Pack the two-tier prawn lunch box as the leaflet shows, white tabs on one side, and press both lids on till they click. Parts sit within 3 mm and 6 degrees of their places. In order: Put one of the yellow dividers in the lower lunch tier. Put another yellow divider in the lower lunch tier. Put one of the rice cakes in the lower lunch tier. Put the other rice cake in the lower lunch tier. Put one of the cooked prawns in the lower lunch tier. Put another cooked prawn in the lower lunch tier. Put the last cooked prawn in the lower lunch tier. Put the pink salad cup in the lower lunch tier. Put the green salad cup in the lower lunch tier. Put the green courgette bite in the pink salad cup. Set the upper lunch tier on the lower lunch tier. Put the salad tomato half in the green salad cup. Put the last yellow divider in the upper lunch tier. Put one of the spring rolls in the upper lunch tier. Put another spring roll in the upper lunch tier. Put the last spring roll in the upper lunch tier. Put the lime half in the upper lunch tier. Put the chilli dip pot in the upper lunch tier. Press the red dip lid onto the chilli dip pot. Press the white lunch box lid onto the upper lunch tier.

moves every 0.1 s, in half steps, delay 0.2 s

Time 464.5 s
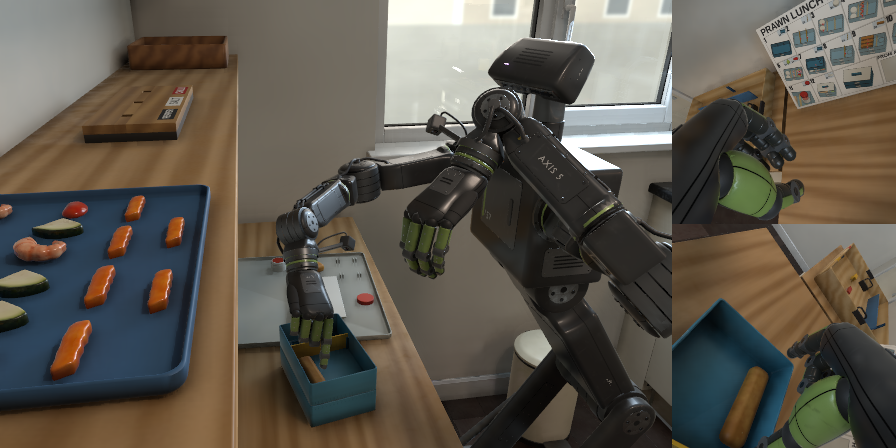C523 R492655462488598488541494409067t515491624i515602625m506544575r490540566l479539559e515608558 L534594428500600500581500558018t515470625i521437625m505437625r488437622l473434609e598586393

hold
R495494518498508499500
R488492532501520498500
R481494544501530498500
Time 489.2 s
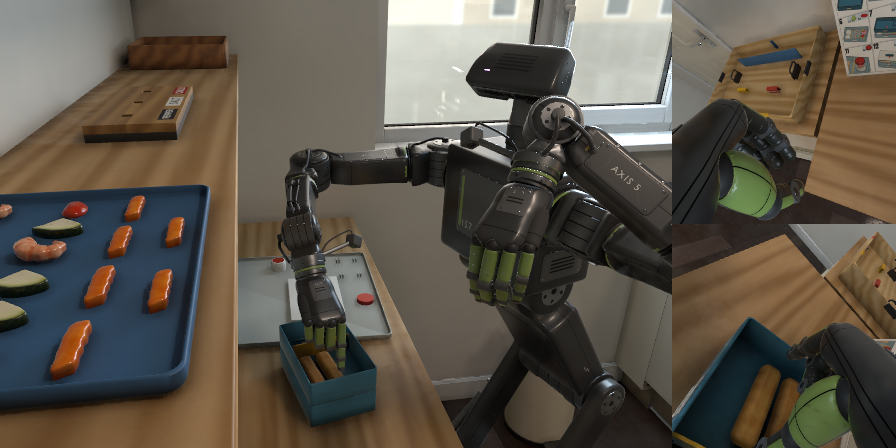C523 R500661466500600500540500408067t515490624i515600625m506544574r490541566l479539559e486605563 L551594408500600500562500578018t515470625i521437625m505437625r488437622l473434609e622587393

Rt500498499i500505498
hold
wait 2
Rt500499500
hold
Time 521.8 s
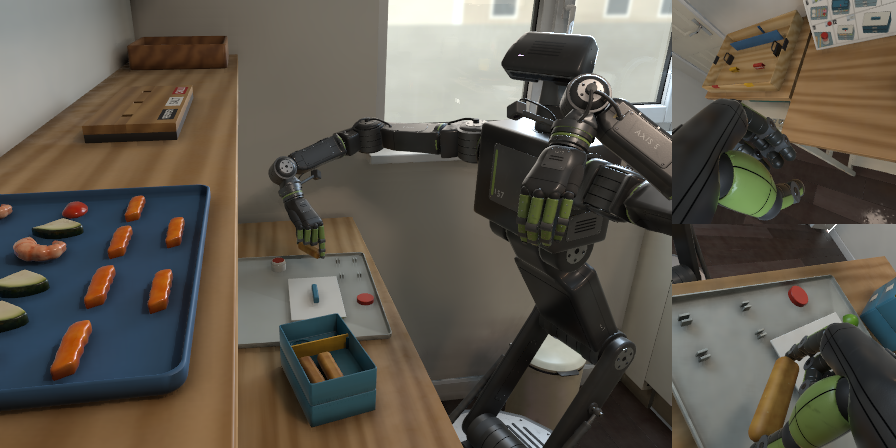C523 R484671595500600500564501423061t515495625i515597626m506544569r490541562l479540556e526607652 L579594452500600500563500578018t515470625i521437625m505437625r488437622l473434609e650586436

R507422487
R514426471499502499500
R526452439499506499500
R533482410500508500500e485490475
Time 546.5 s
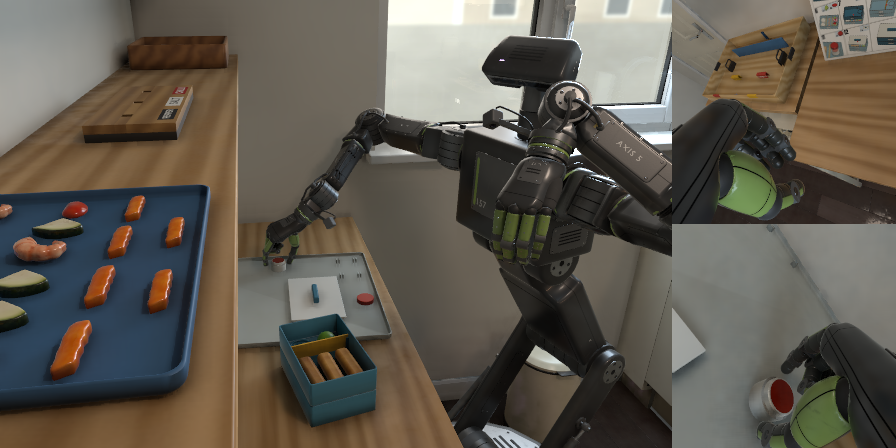C523 R462682594480598509411486457034t515513625i515580626m506544574r490541566l479539559e528602658 L566594437500600500562500578018t515470625i521437625m505437625r488437622l473434609e637587422

hold
Rt500505500i500495500
hold
Ri500495500
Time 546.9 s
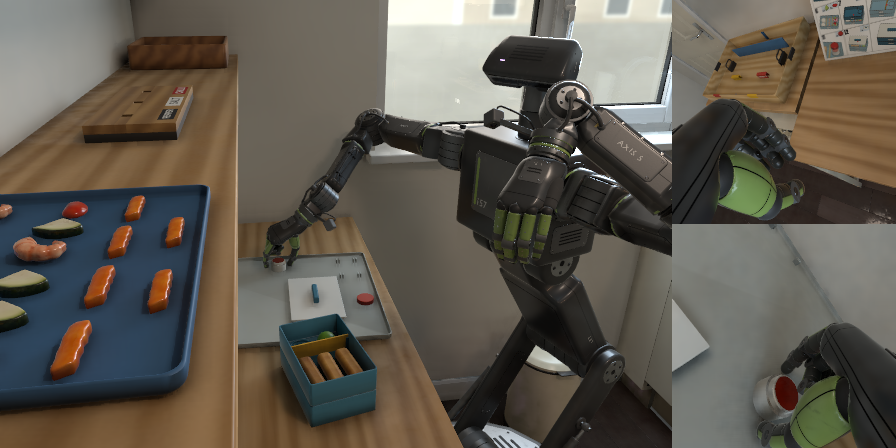C523 R462682593480598509411486457033t515513625i515579626m506544574r490541566l479539559e528602658 L566594437500600500562500578018t515470625i521437625m505437625r488437622l473434609e637587422

Rt500504500i499494500
Rt500504500i499493500
Rt500504500i500493500
Rt501502499i501496499
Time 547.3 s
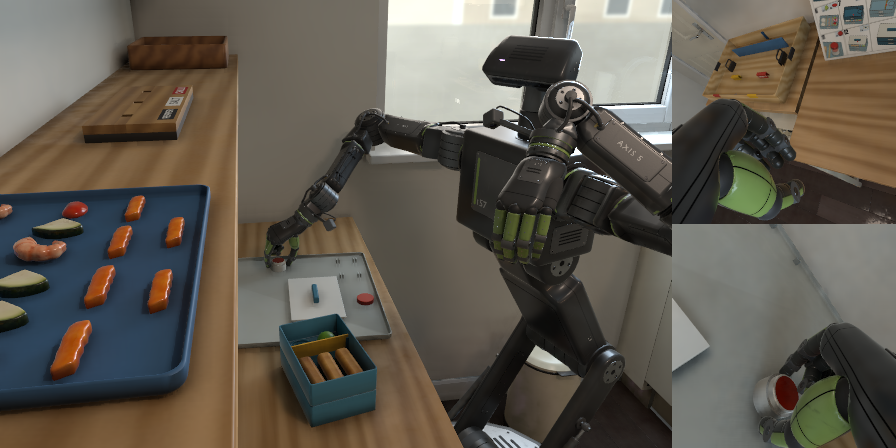C523 R462682594480598509411486457026t515518625i515573626m506544574r490541566l479539559e528602658 L566594437500600500562500578018t515470625i521437625m505437625r488437622l473434609e637587422

Rt501507499i501492498m500500498r500500499l500500499
Rt501510498i501490497m500500497r500500497l501500497
Ri501491498m500500497
Rm500500497r500500497
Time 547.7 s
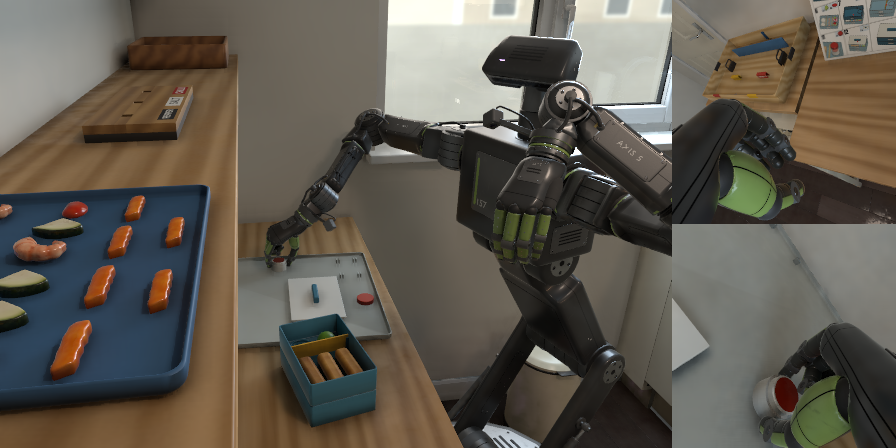C523 R462682594480598510411486457025t515518624i515571625m506544573r490541565l479539559e528602658 L566594437500600500562500578018t515470625i521437625m505437625r488437622l473434609e637587422

Rm500500497r500500497l501500498
R501488499m500500497l500500498
R501474499m500500497r500500497l500500498
R501456501m500500497l500500498
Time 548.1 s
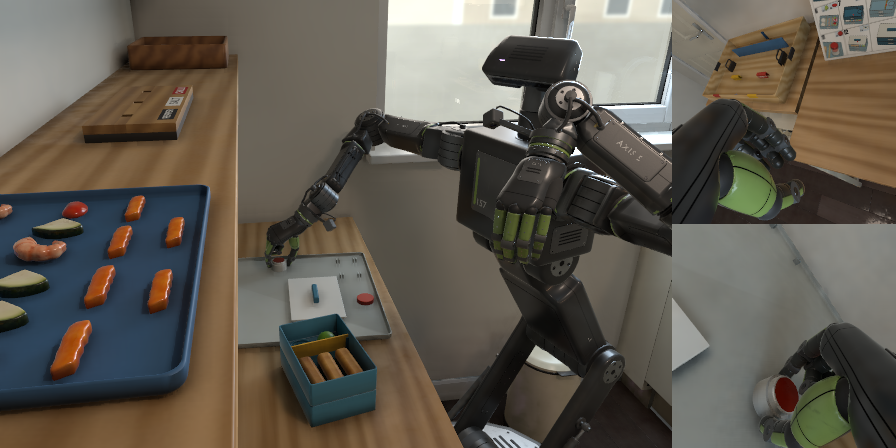C523 R462682594480598510411486457024t515518624i515570625m507544569r490540561l479539555e528602658 L566594437500600500562500578018t515470625i521437625m505437625r488437622l473434609e637587422

R503450500m500500497r500501497l500501498
R503466500
Rm500500497r500501498l500501498
hold
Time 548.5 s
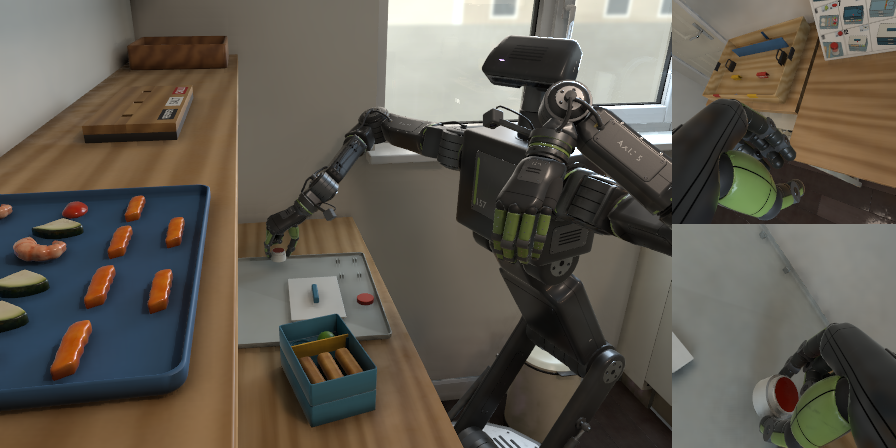C523 R462674593480598509411486457024t515518624i515570625m507544565r490541558l479540553e531601661 L566594437500600500562500578018t515470625i521437625m505437625r488437622l473434609e637587422

hold
Rm500501499r500501499l500501499
hold
R503480500
R503452500
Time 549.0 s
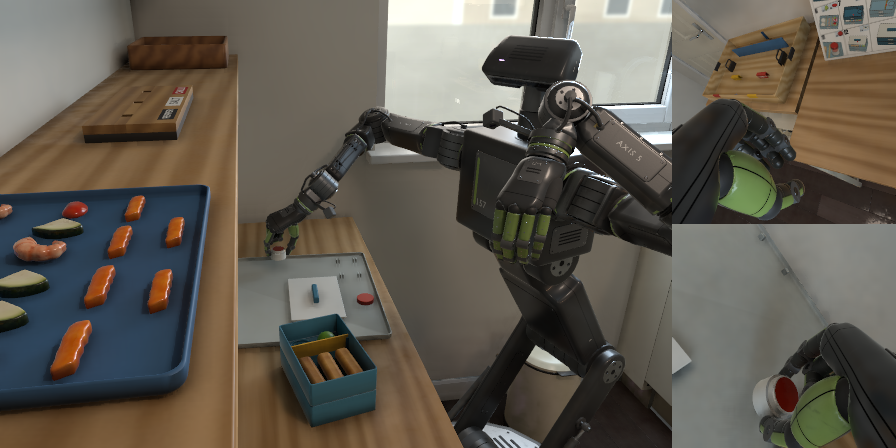C523 R462674593480598510411486457024t515518624i515570625m507544563r490542556l478541551e531601661 L566594437500600500562500578018t515470625i521437625m505437625r488437622l473434609e637587422

R503428500
R503414494
R508426472500498500500
R517456433500492500500
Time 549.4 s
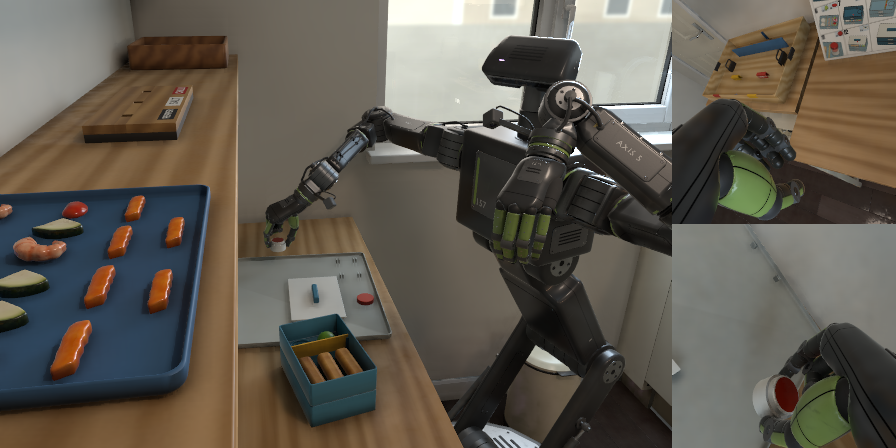C523 R462665593480598510411486457025t515518624i515570625m507545562r490542556l478542551e533601662 L566594437500600500562500578018t515470625i521437625m505437625r488437622l473434609e637587422

R523480405501488499500
R524492395501486499500
R524496395500488500500
R527496395500488500500
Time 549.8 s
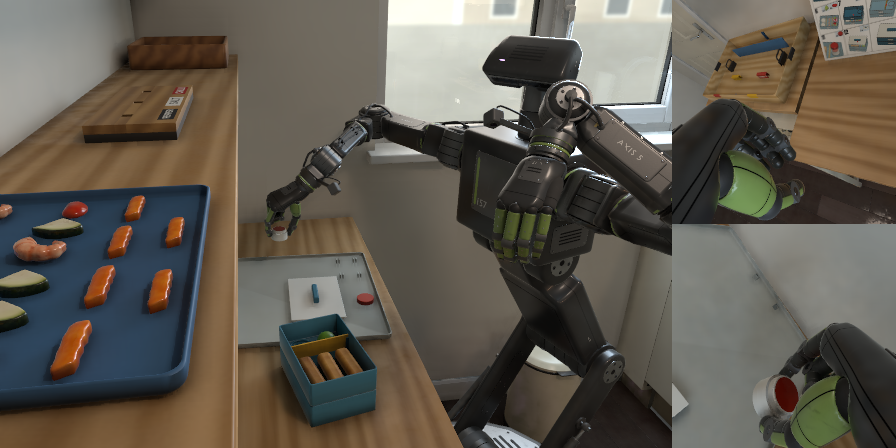C523 R465654581480598509413486452025t515518624i515570625m507545562r490542556l478542551e528598658 L566594437500600500562500578018t515470625i521437625m505437625r488437622l473434609e637587422

R527496395500486500500
R525496396500486500500e448480419
R525496396500488500500
R525494396500488500500
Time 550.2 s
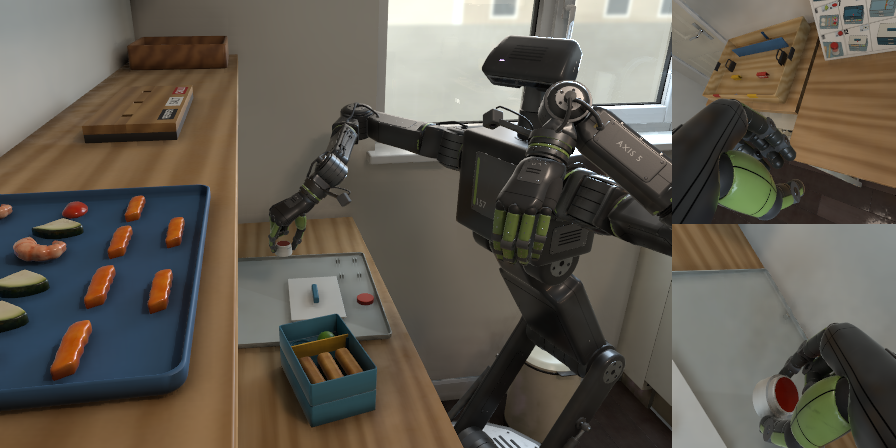C523 R470654555480598507419487443025t515518624i515570625m507545562r490542556l478542551e512594638 L566594437500600500562500578018t515470625i521437625m505437625r488437622l473434609e637587422

R527496398500486500500
R525496396500486500500e470492404
R525496396500488500500e477486400
R527496398500488500500
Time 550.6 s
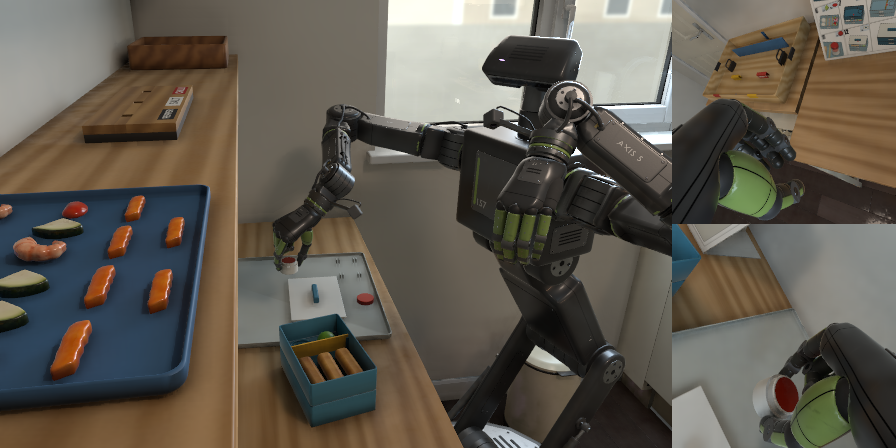C523 R476654531479598506425488435025t515518624i515570625m507545562r490542556l478542551e503592618 L566594437500600500562500578018t515470625i521437625m505437625r488437622l473434609e637587422

R525494399500486500500
R524494398500486500500
R524496398499488501500e502502404
R525496399499488501500e509498405
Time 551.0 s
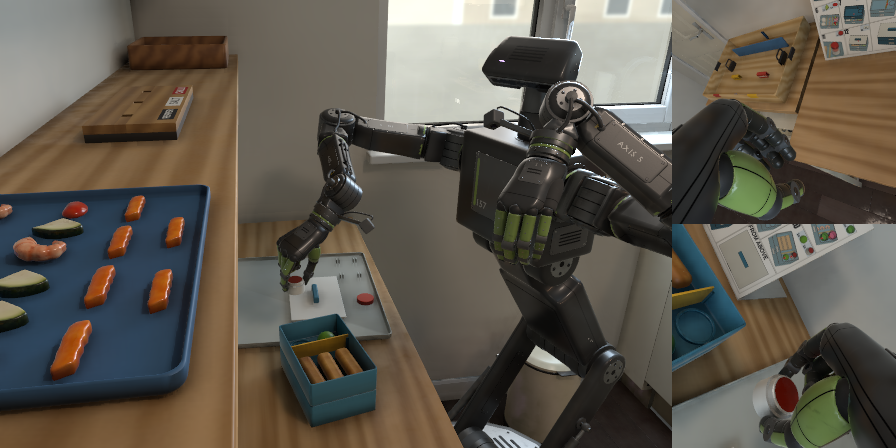C523 R481653511479598505431489429025t515518624i515570625m507545562r490542556l478542551e501591602 L566594437500600500562500578018t515470625i521437625m505437625r488437622l473434609e637587422

R523504413500488500500
R516522440500492500500
R508524469499496501500
R503512491
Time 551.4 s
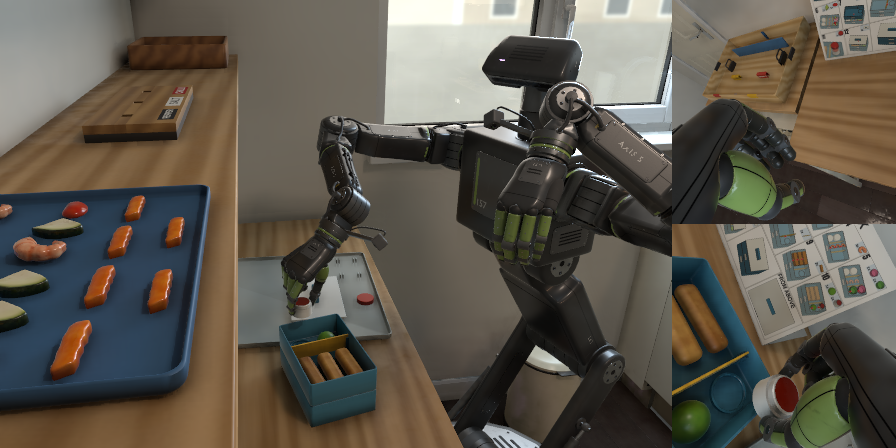C523 R486655487479598504438490422025t515518624i515570625m507545562r490542556l478542551e503593579 L566595437500600500562500578018t515470625i521437625m505437625r488437622l473434609e637587422

R501500501
hold
hold
hold
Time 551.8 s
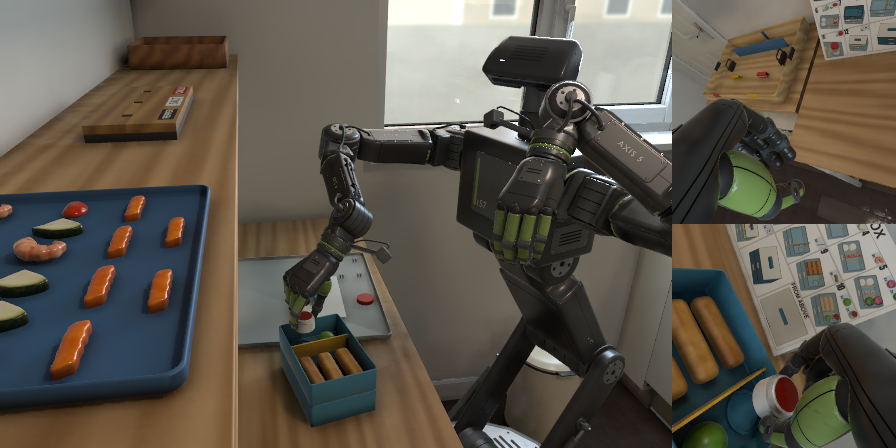C523 R487657484479598503439489421025t515518624i515570625m507545562r490542556l478542551e503594578 L566594437500600500562500578018t515470625i521437625m505437625r488437622l473434609e637587422

R500498503
hold
R500498506
hold
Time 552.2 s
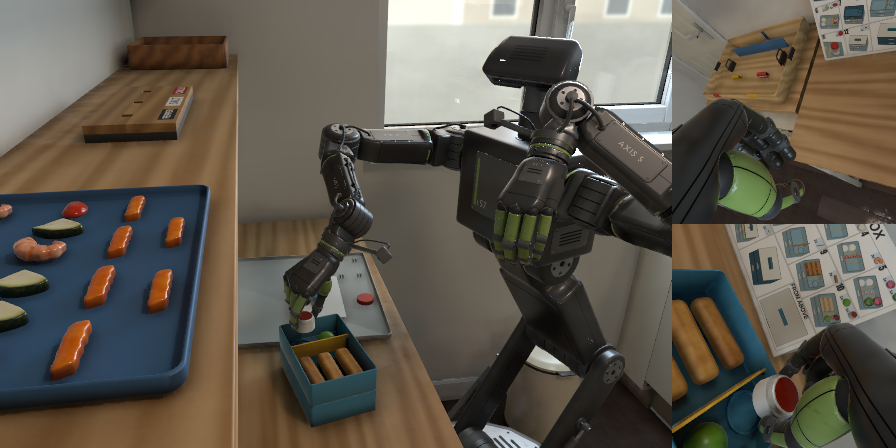C523 R487657484479598503439489421025t515518624i515570625m507545562r490542556l478542551e503594577 L566595437500600500562500578018t515470625i521437625m505437625r488437622l473434609e637587422

hold
hold
R497514506
R494532509500498500500
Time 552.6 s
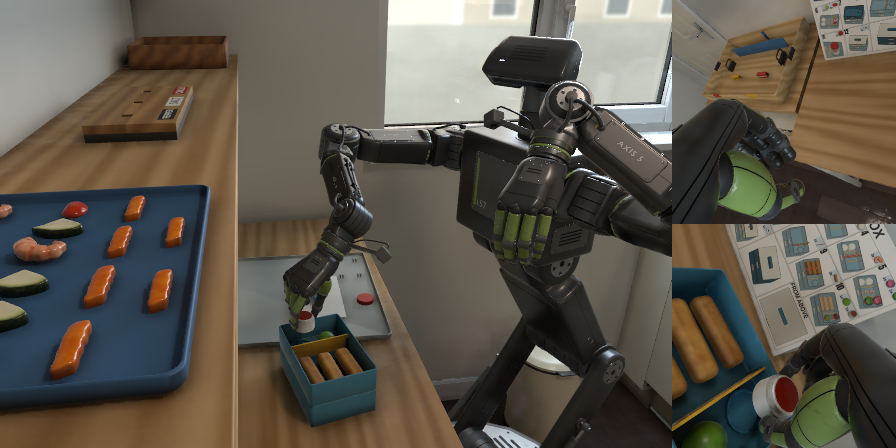C523 R487657484479598503439489422025t515518624i515570625m507545562r490542556l478542551e503594578 L566594437500600500562500578018t515470625i521437625m505437625r488437622l473434609e637587422

R496542510
R497540506
R500530503
R503518503
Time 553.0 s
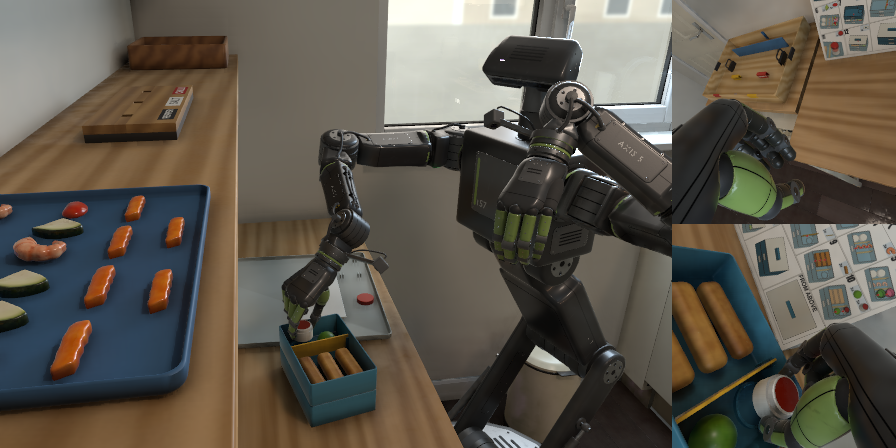C523 R486665485479598503440489421025t515518624i515570625m507545562r490542556l478542551e503598578 L566595437500600500562500578018t515470625i521437625m505437625r488437622l473434609e637587422

R503512503e501502496
R501508501
R501506501
R501508504
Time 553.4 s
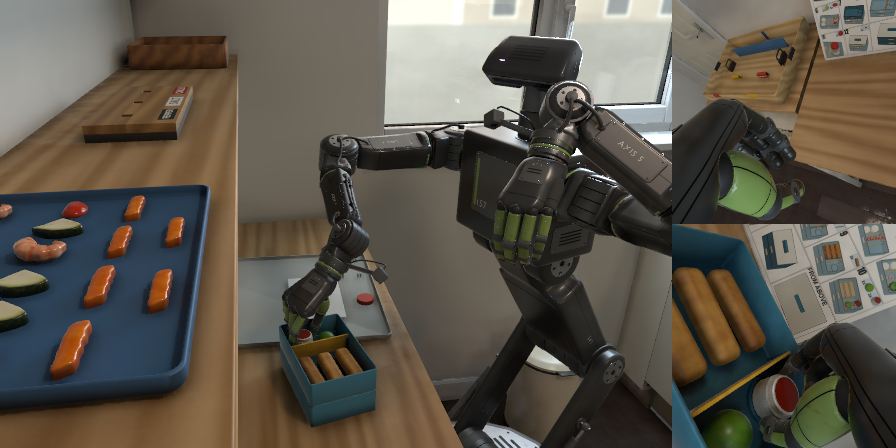C523 R486669485479598502440489421025t515518624i515570625m507545562r490542556l478542551e503601578 L566594437500600500562500578018t515470625i521437625m505437625r488437622l473434609e637587422

hold
hold
hold
hold
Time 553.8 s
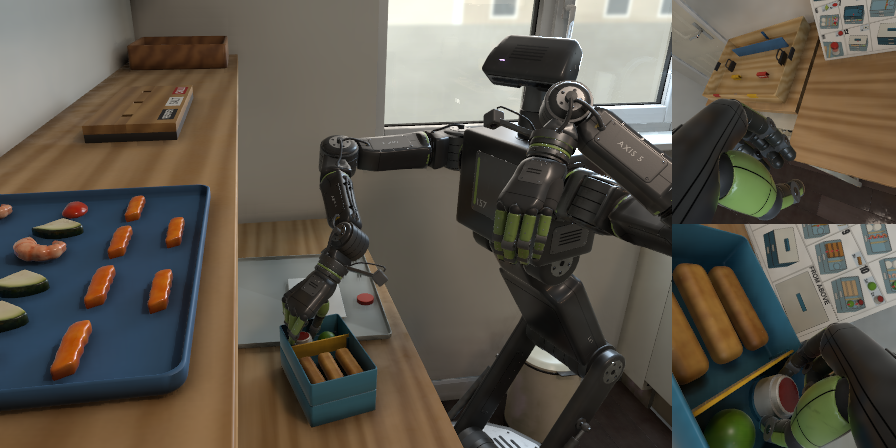C523 R486670485479598502440489421024t515519624i515571625m507545562r490542556l478542551e503601577 L566594437500600500562500578018t515470625i521437625m505437625r488437622l473434609e637587422

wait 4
Rt501508499i501492499r499501500
Rt500504500i500496500
Rt500499500i500501500r500499500
Rt500497500i500502500r501499500
hold
hold
Rt500501500
hold
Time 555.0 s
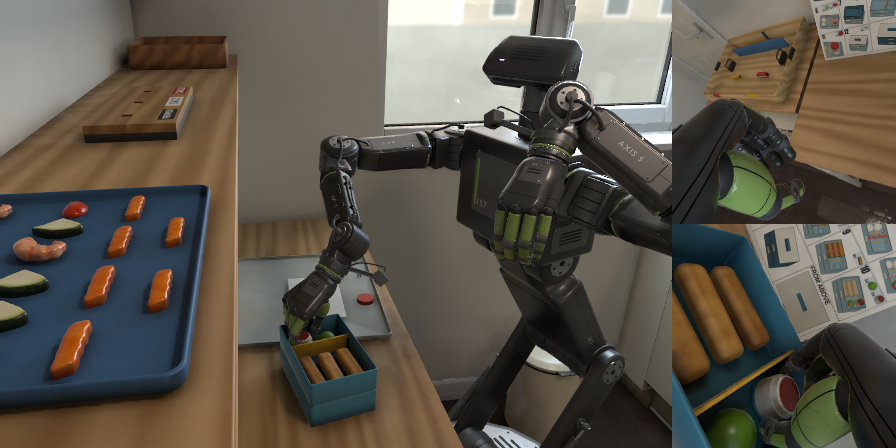C523 R486671485479598502440489421028t514516624i515573626m507545562r491542556l478542551e503601577 L566594437500600500562500578018t515470625i521437625m505437625r488437622l473434609e637587422

hold
R501470501
R501440501t501497500i501507499m500500501r500500501l500500501
R500422503t500497500m500499506r499500503l500499503
R503422508501498499500i500505500r499499504l501497504e502452510
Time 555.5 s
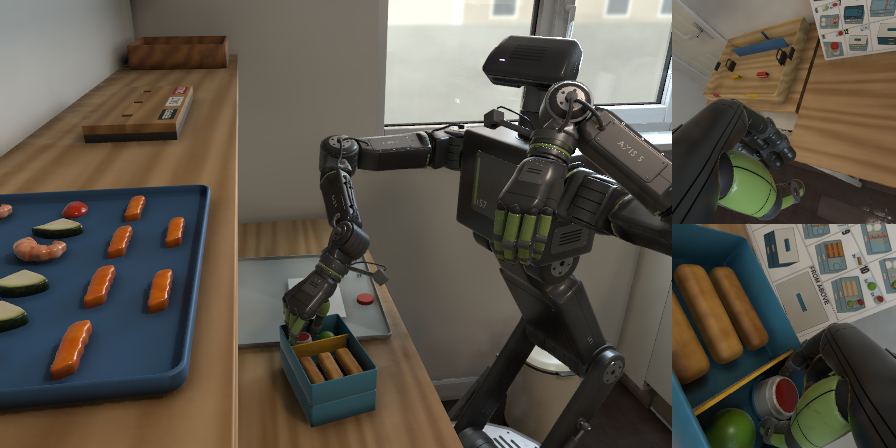C523 R486666485479598502440489421027t515517624i515574626m507545562r491542556l478542551e503598578 L566595437500600500562500578018t515470625i521437625m505437625r488437622l473434609e637587422

R515442531501486499500m500500506r500499507l500499504
R526468556501474499500m500500506r500499505
R528488572503470497500m500500505r500499504l500500502
R529500576503468497500m500500504r500500502
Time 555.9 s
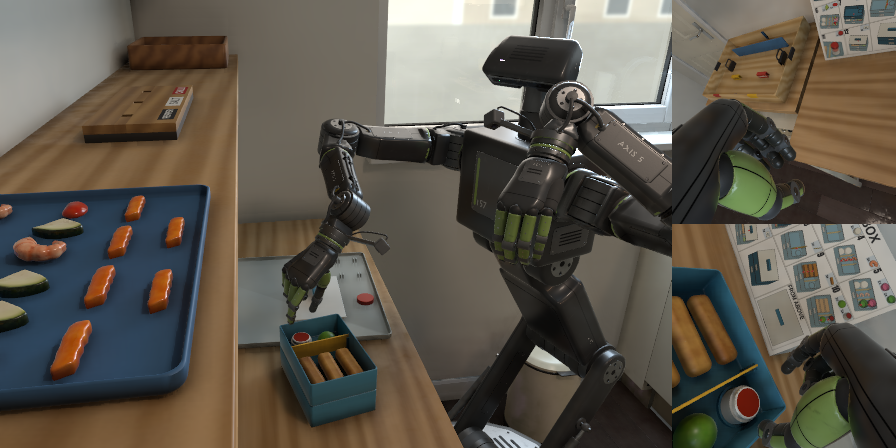C523 R488653489479598502446490417033t515514624i515580625m507544569r490541562l478540555e502590587 L566595437500600500562500578018t515470625i521437625m505437625r488437622l473434609e637587422

R531504575503466497500r500500502l501500502
R532504573504466499500e505488581
R532504573504466499500l500500502
R532504576503466497500
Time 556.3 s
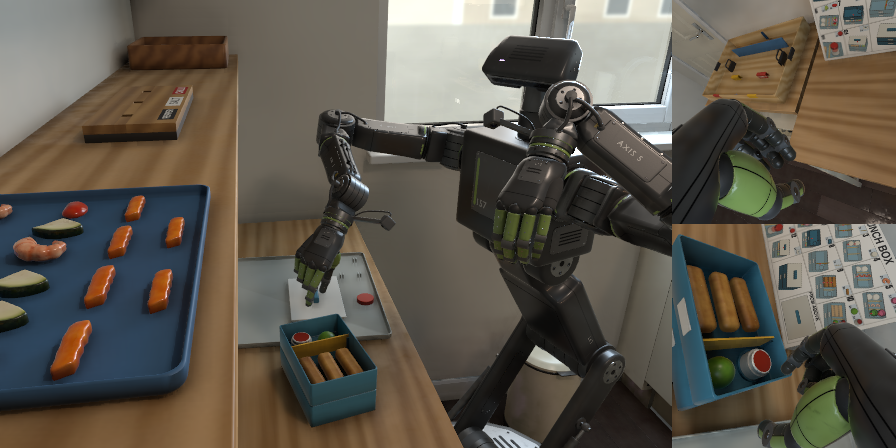C523 R494653505480598498467492406033t515514624i515580625m507544574r490540565l478540557e502589606 L566594437500600500562500578018t515470625i521437625m505437625r488437622l473434609e637587422

R531504575503466497500
R531504575504466499500l501500501
R531504575504466499500
R531504575504466499500
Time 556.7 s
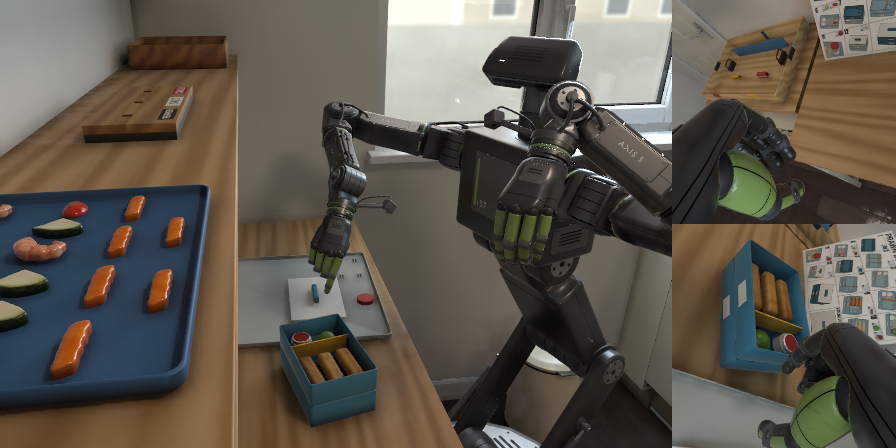C523 R500654519481598496489494401033t515514624i515580625m507544574r490540566l478540559e504589619 L566594437500600500562500578018t515470625i521437625m505437625r488437622l473434609e637587422

R531502575504466499500
R532504576504466499500e533508560
R532504573506466500500
R531508572506466500500
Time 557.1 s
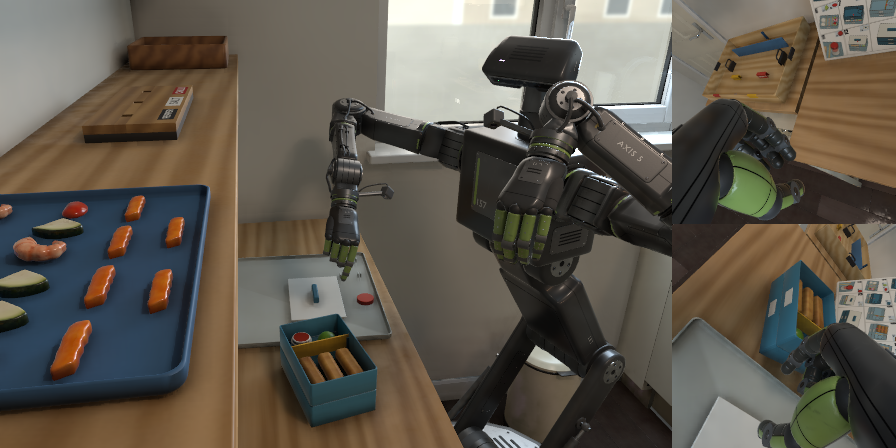C523 R508655537483598494518497402033t515514624i515580625m507544574r490540566l479540559e513590639 L566594437500600500562500578018t515470625i521437625m505437625r488437622l473434609e637587422

R526530562504470499500
R519554546503478500500
R512566525
R504560510
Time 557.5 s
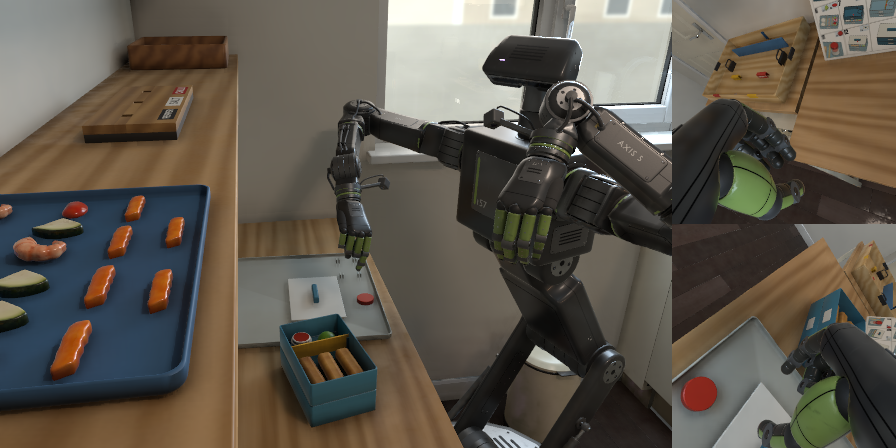C523 R514659551484598492541499409033t515514624i515580625m507544574r490540566l479540559e519596649 L566594437500600500562500578018t515470625i521437625m505437625r488437622l473434609e637587422

R501536501501498499500
hold
hold
hold
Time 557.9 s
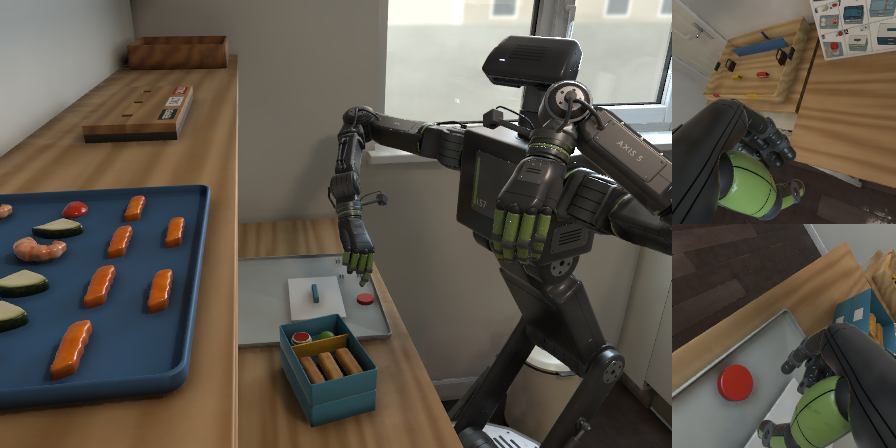C523 R514670553485599492544500410033t515514624i515580625m507544574r490540566l479540559e518598648 L566595437500600500562500578018t515470625i521437625m505437625r488437622l473434609e637587422

hold
R521520501
R538544501e493506493
R533552501
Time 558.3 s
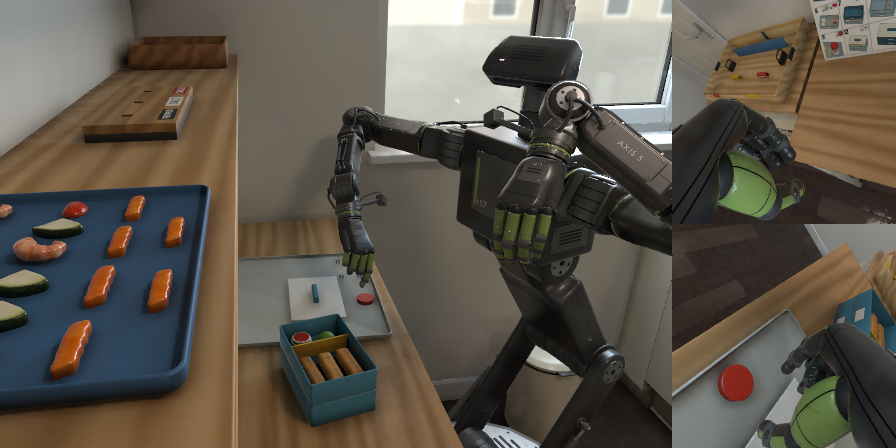C523 R515670553484598492544500410033t515514624i515580625m507544574r490540566l479540559e518599647 L566594437500600500562500578018t515470625i521437625m505437625r488437622l473434609e637587422

R518550501
R507540501
R501526501
R501512501
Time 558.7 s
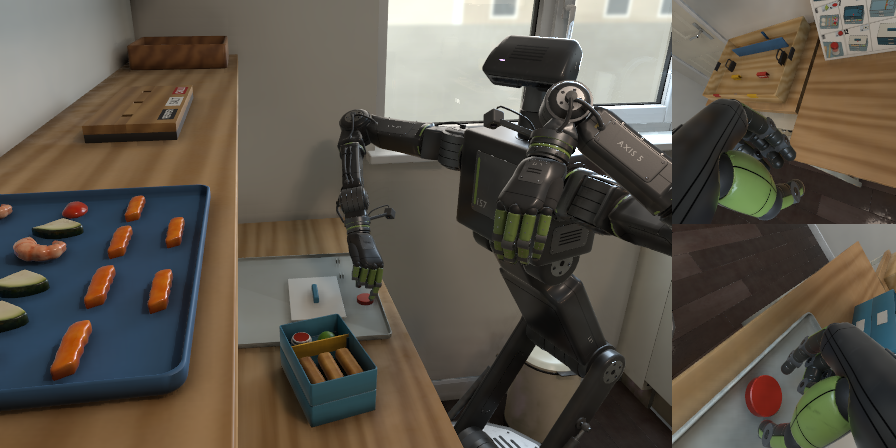C523 R521682553485599493544500410033t515514624i515580625m507544574r490540566l479540559e516602645 L566594437500600500562500578018t515470625i521437625m505437625r488437622l473434609e637587422

hold
Rt501500500
hold
hold
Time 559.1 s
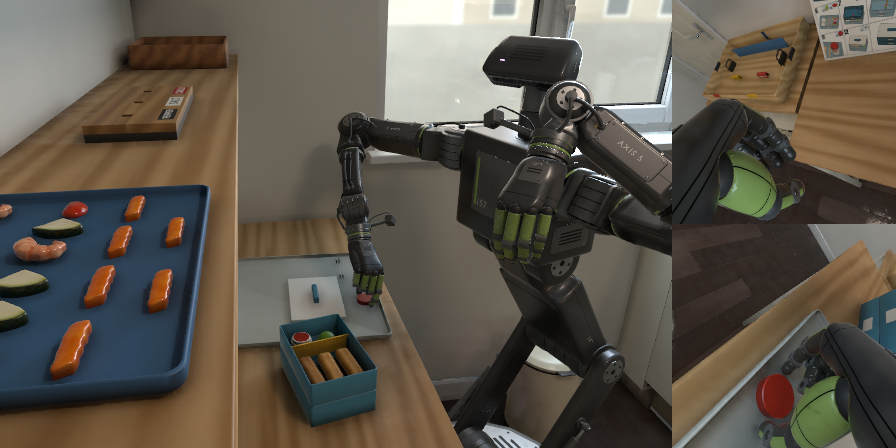C523 R521683552485598492544499410033t514514624i515579625m507544574r490540566l479540559e515602644 L566594437500600500562500578018t515470625i521437625m505437625r488437622l473434609e637587422

R500502503
R500500503t501505500i501495500
R500500503501502501500
R500500503
Rt500504500i500495500
Rt500503500i500495500
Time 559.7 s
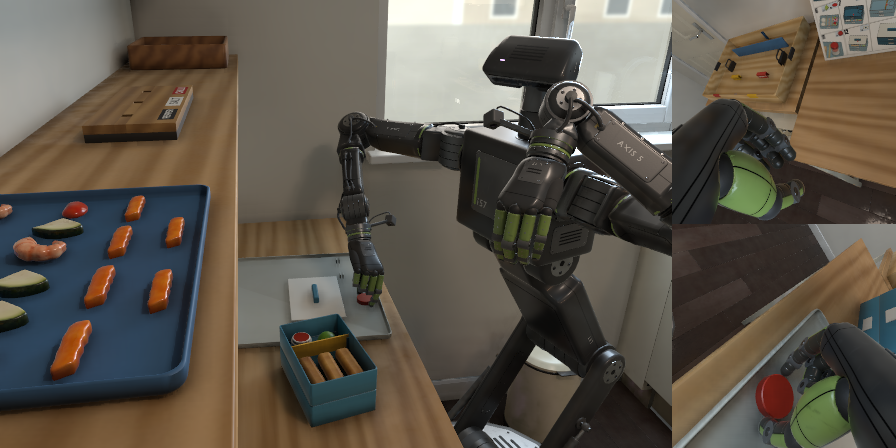C523 R521683552484598492543500410028t515518624i515577625m507544574r490540566l479540559e515602644 L566594437500600500562500578018t515470625i521437625m505437625r488437622l473434609e637587422

Rt500503500i500495500
Rt500499500i500499500
R499498504t500504499i501494499m500500499r500500499l500500499
R500490503t500508499i501491499m500500497r500500497l500500497
R500476503
R501458501t501509499i501492499m500500497r500500497l501500497
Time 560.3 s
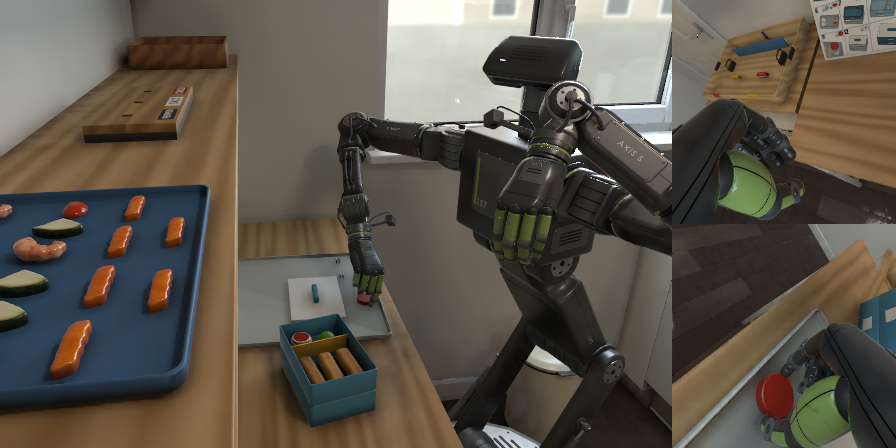C523 R521683553484598492543500410025t515520624i515574625m507544574r490540566l479540559e516602645 L566594437500600500562500578018t515470625i521437625m505437625r488437622l473434609e637587422

R503448500t501506499i501494499m500500497r500500497
R501464501t501504499i501496499m500500497r500500497l500500498
Ri500496499m500500497r500501498l500501498
Rt500504500l500501499
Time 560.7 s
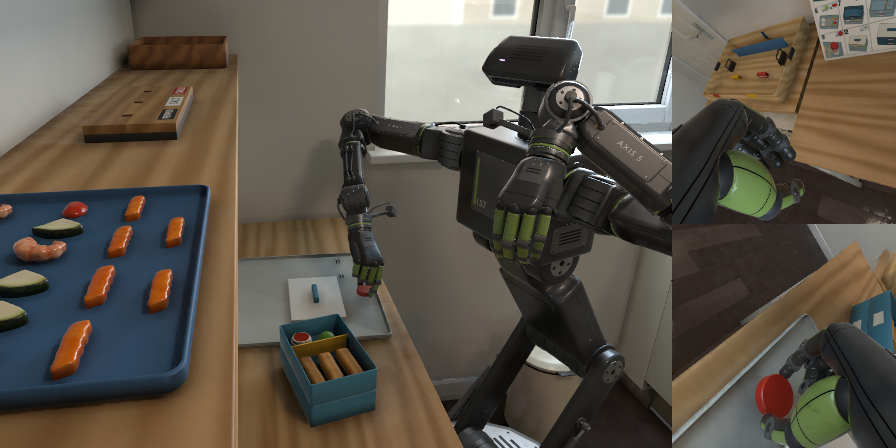C523 R521675553484598492543500410024t515520624i515574625m507544569r490540562l479540555e518600647 L566594437500600500562500578018t515470625i521437625m505437625r488437622l473434609e637587422

hold
hold
hold
R504498501
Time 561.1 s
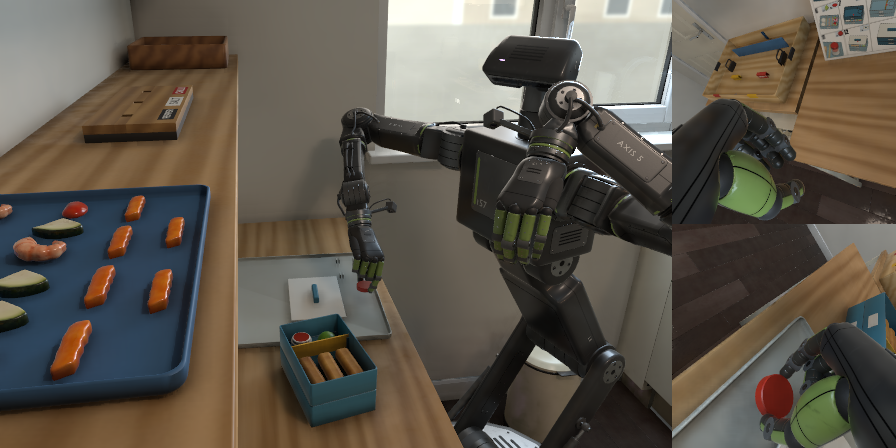C523 R521674553484598493543500410024t515520624i515574625m507544567r490541560l479541554e518600647 L566594437500600500562500578018t515470625i521437625m505437625r488437622l473434609e637587422

Rm500500501
hold
hold
R500472500e503484503
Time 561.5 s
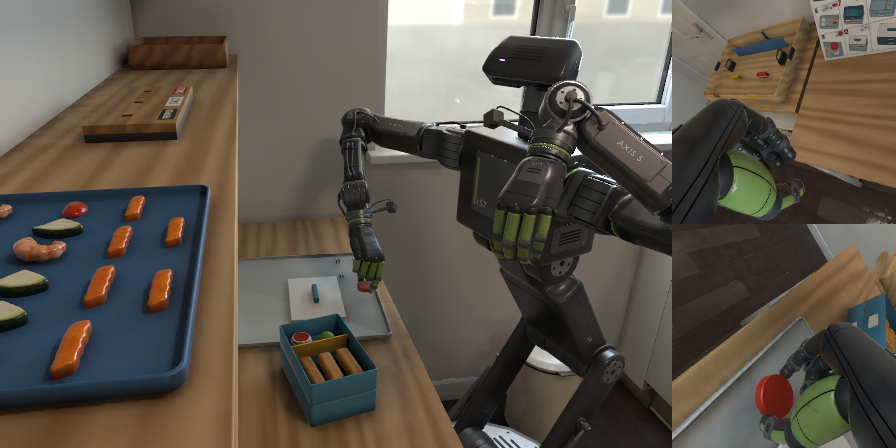C523 R521674553484598493543500410024t515520625i515574625m507544568r490541560l479541554e518600647 L566594437500600500562500578018t515470625i521437625m505437625r488437622l473434609e637587422

R501444499
R503426500
R501422496499502499500
R487438470500512500500
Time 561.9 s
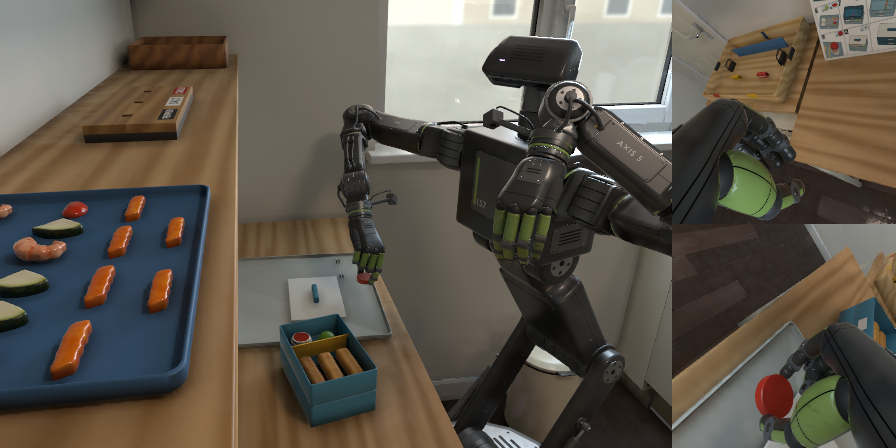C523 R521667552484598493543500410024t515520625i515574625m507544568r490541560l479541554e518597648 L566594437500600500562500578018t515470625i521437625m505437625r488437622l473434609e637587422

R472460442500522500500t500506499i501495500
R462480424501528499500t500505499i501496500m500500499e452468426
R458492417503532500500e452466414
R458496414501534501500i500495499e458470409
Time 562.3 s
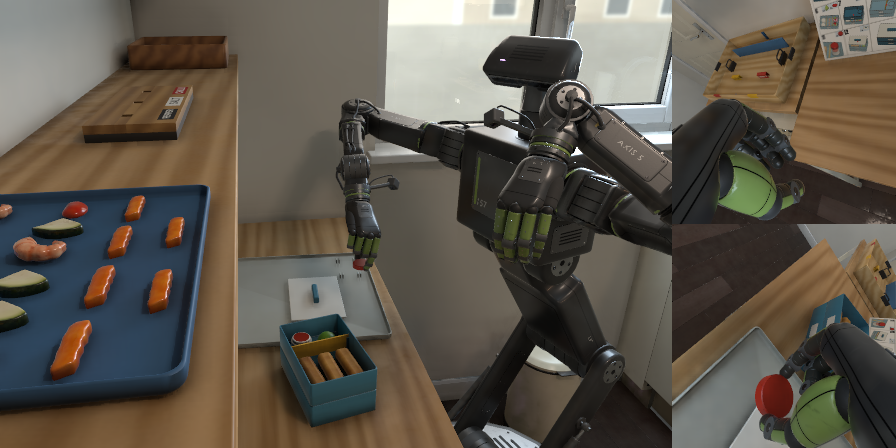C523 R517655544484599495532500405024t515520624i515574625m507544568r490541560l479541554e516592644 L566594437500600500562500578018t515470625i521437625m505437625r488437622l473434609e637587422

R459496416499534501500t500505499i500494499e465482410
R461494417499534501500t501506499i501493499r499501499
R459496419501536501500t501508499i501493499m500500499r499501498l500500499
R458496417501536501500i501492499m500500498l500500498
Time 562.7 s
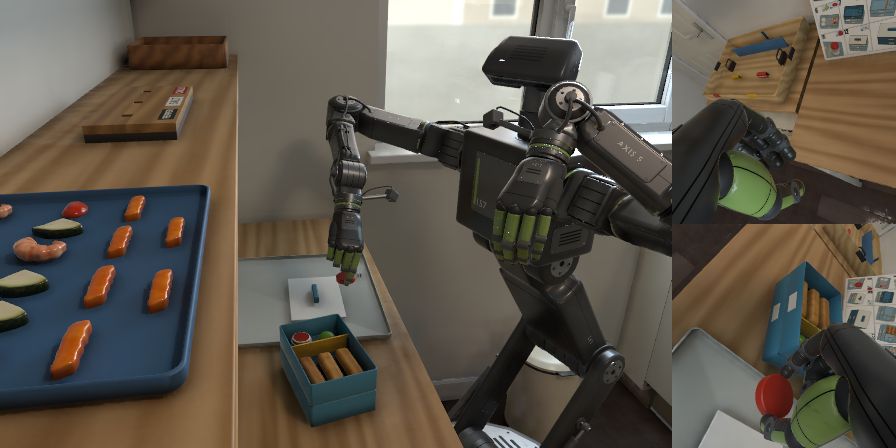C523 R506655523484599501505502400024t515520624i515574625m507544567r490541560l479541554e505585620 L566594437500600500562500578018t515470625i521437625m505437625r488437622l473434609e637587422

R456496416499534501500t501509499m500500497r500501498l500501498
R456496416499534501500r500501498l500501498
R455496417501534501500m500501498r500501498e500498402
R456496419501534501500i501491499e507498401
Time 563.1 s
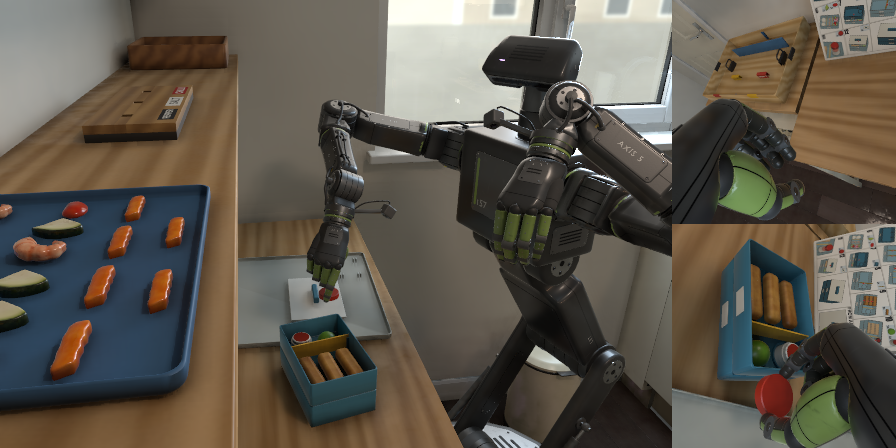C523 R498654507485599506482503402023t516521624i515574625m507544565r490542558l478541552e502585604 L566595437500600500562500578018t515470625i521437625m505437625r488437622l473434609e637587422

R459498421499532501500e511506405
R468512441499526501500
R478522465499516501500
R488518486500508503500
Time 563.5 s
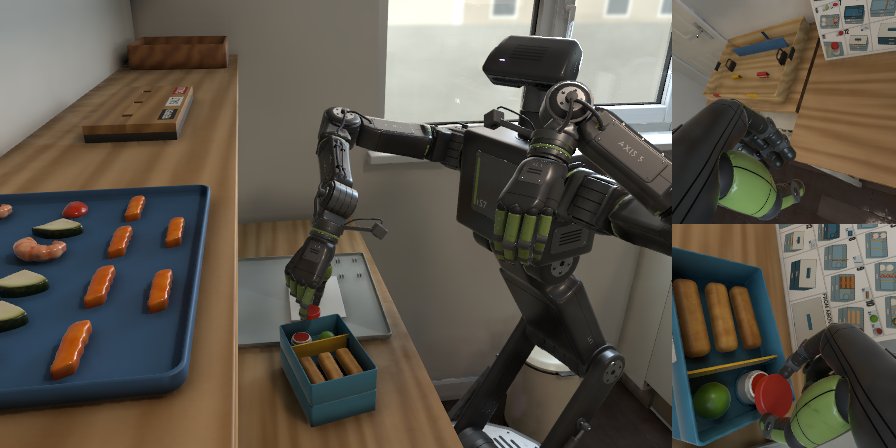C523 R488655487487599510456504410024t516521624i515574626m507545563r490543556l478542551e504586579 L566595437500600500562500578018t515470625i521437625m505437625r488437622l473434609e637586422

Rt500507499i501493499
R501500504500500500500t500504499i500496499m500500501r500500501l501500501
Rm500499502r500499502l501499502
Rm500499503r500499503
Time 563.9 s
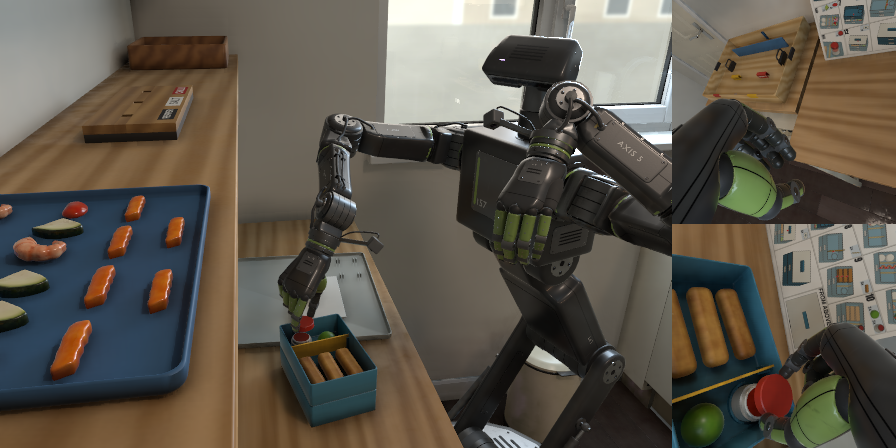C523 R487657485487598511453504412024t516521624i515574626m507545563r490543556l478542551e504588576 L566594437500600500562500578018t515470625i521437625m505437625r488437622l473434609e637586422

R500498503m500499503l500499502
hold
R499498504
hold
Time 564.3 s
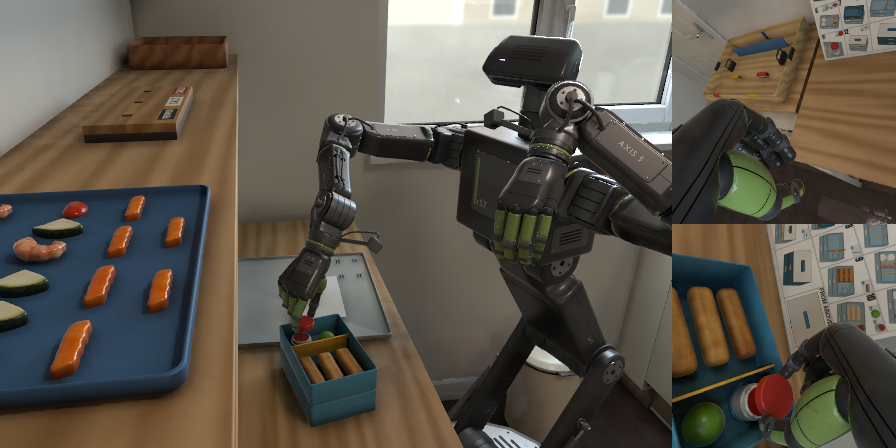C523 R487658485487599511453504412024t516520624i515574625m507544567r490542559l478541554e504588576 L566595437500600500562500578018t515470625i521437625m505437625r488437622l473434609e637587422

hold
hold
R497516506499500501500
R496536507497500503500
R499534507
